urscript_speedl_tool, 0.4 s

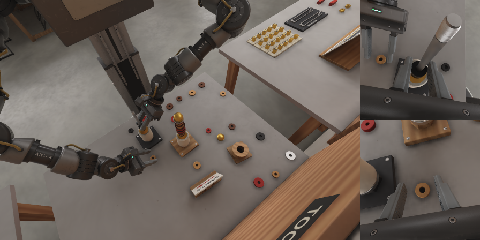R -210 722 255, 58 70 41, 58 0 -81, 47. L -235 614 359, -58 70 -41, -58 0 81, 26. Base. Camera 756, -9 85 52, 99 11 0

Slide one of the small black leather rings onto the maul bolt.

speedl(in_tool([-0.020, 0.001, 0.022, 0.01, 0.00, 0.00]), a=5) # right
rq_move(240) # right
speedl(in_tool([-0.017, -0.001, 0.019, 0.00, -0.01, 0.01]), a=5) # left
rq_move(160) # left
set_base([0.000, 0.000, 0.000])
